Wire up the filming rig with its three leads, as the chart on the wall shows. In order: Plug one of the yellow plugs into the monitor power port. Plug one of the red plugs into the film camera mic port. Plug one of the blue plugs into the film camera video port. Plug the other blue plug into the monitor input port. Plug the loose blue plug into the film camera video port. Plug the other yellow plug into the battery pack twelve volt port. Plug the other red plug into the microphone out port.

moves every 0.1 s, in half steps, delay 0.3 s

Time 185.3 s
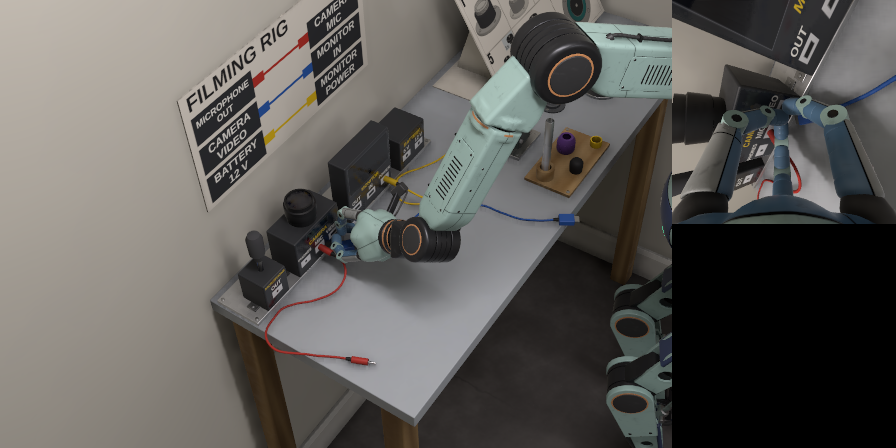C547 R475816539439553559536585461013t500488644i517503646m487506645e559712521

R509512492507484503500t500498500i500505500m492507502
R509512492507484503500t500499501i500502500m492506502
R507510493507488503500
R504506495504494502500m495504501
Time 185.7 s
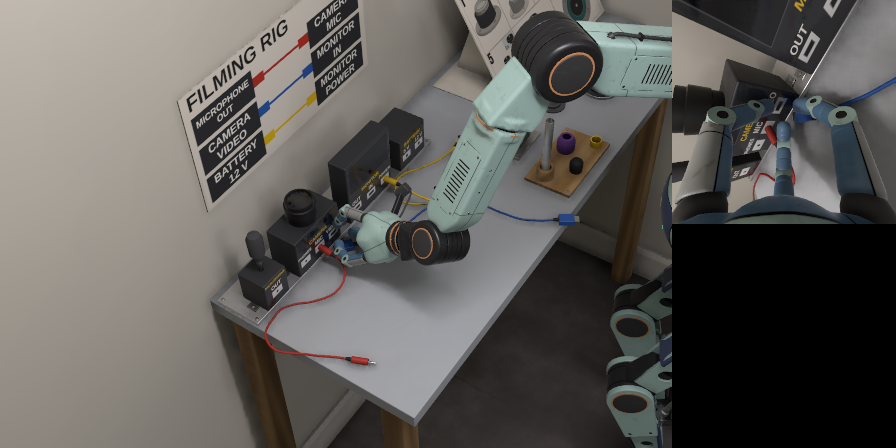C547 R476817537433549555537587467028t500478646i519510647m482511646e560712521

hold
Rm499500500
Rt500503500i498499500m504497500
Rm505496499
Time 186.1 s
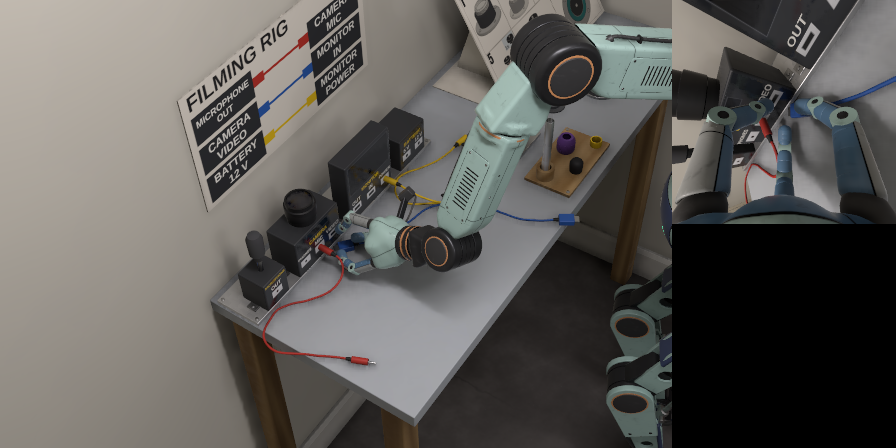C547 R477818536429547553537588472033t500478647i519511647m476515648e559713521

Rm506495499
Rt500504499i497498499m504496498
Rt500503500i497498500m505496500
Rt500508497i492495496m508495496
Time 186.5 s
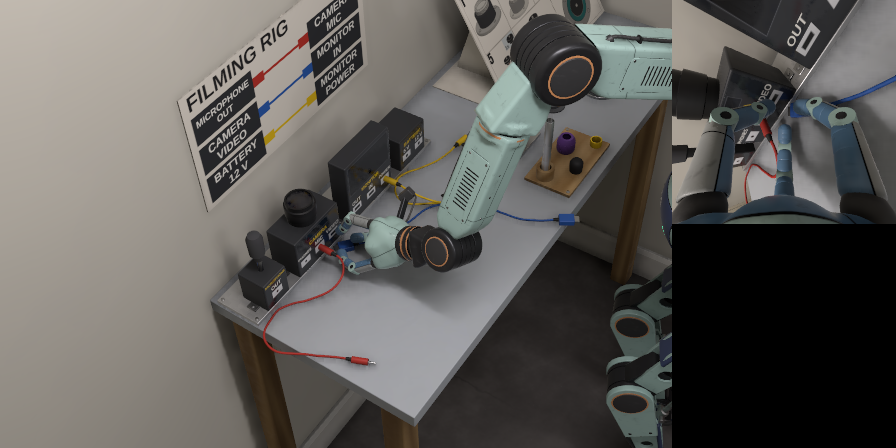C547 R477818536429547553538588472025t500481647i518510647m481512647e559713521

Rt500501500i498499500m503498500
Rt500499500
Rt500500501i500500502m501499502
Rt500506498i493496497m507496497
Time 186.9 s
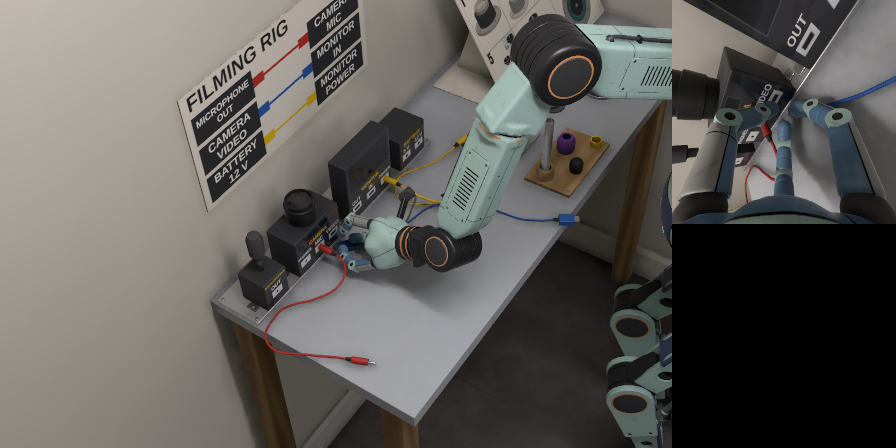C547 R477818536429547553537588472012t500486645i512507645m487508645e559713521

R500502500t500502500i499499500m502499500
Rt500509496i488493494m512493494
Rt500497501i503502502m497501502
Rt500497501m497502502
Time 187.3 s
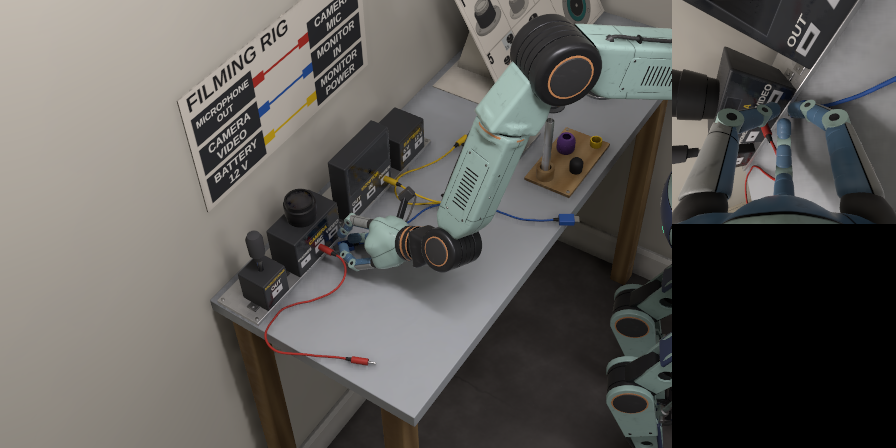C547 R477818536429547553537588472007t500488645i510506645m490506645e559713521

Rt500499501i501501501m499501501
Rt500498501i502501501m499501501
Rt500506497i492495495m509495495
Rt500512493i484491489m517490489
